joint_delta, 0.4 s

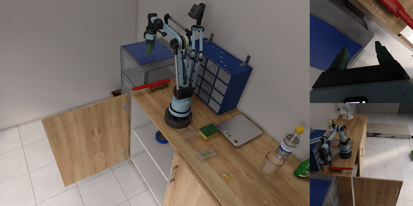R joints 53 24 92 0 90 -53, 272 -360 1014, 0 0 -100, 1 100 0, 72. Camera -19 967 1751, 12 -74 -66, -97 -23 8

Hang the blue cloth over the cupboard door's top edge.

R501722453496495501500
